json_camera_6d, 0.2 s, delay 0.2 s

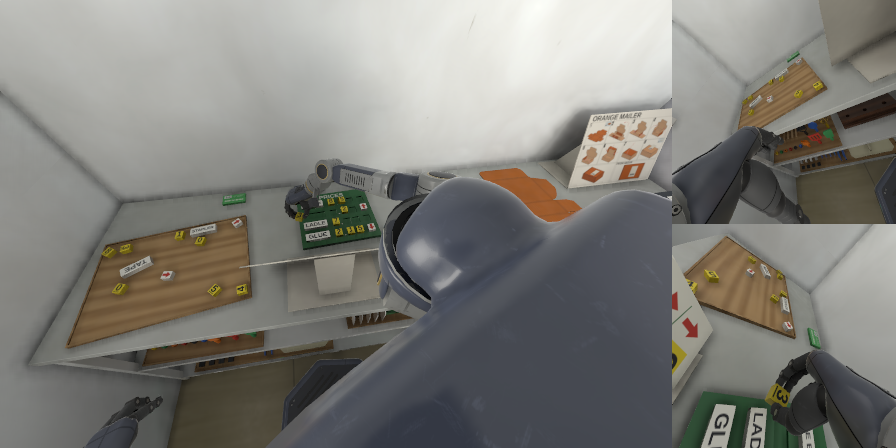R -133 -33 817, 0 61 79, -99 -13 10, 21, tips 16 30 124, 24 66 125, 7 65 125, -11 43 56, -22 42 51. L -325 387 400, 0 61 79, 46 70 -54, 96, tips 15 12 123, 21 -106 124, 4 -106 125, -13 -107 122, -28 -104 102. Base. Head -47 52. Camera 707, 0 -61 -79
{"right": {"position": [-0.133, -0.033, 0.817], "rotation": [-0.163, 0.781, -0.603, -0.987, -0.131, 0.097], "gripper": 0.021, "thumb": [0.016, 0.030, 0.124], "index": [0.024, 0.066, 0.125], "middle": [0.007, 0.065, 0.125], "ring": [-0.011, 0.043, 0.056], "little": [-0.022, 0.042, 0.051]}, "left": {"position": [-0.325, 0.387, 0.400], "rotation": [0.887, -0.364, 0.285, 0.462, 0.700, -0.545], "gripper": 0.096, "thumb": [0.015, 0.012, 0.123], "index": [0.021, -0.106, 0.124], "middle": [0.004, -0.106, 0.125], "ring": [-0.013, -0.107, 0.122], "little": [-0.028, -0.104, 0.102]}, "base": [0.000, 0.000, 0.000], "head": [-0.815, 0.908]}

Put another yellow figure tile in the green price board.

{"right": {"position": [-0.020, -0.040, 0.836], "rotation": [0.071, 0.785, -0.615, -0.997, 0.056, -0.044], "gripper": 0.006, "thumb": [0.018, 0.050, 0.117], "index": [0.023, 0.057, 0.122], "middle": [0.006, 0.054, 0.121], "ring": [-0.011, 0.043, 0.056], "little": [-0.022, 0.042, 0.051]}, "left": {"position": [-0.326, 0.387, 0.400], "rotation": [0.887, -0.365, 0.284, 0.462, 0.700, -0.544], "gripper": 0.096, "thumb": [0.015, 0.012, 0.123], "index": [0.021, -0.106, 0.124], "middle": [0.004, -0.106, 0.125], "ring": [-0.013, -0.107, 0.122], "little": [-0.028, -0.104, 0.102]}, "base": [0.000, 0.000, 0.000], "head": [-0.814, 0.907]}
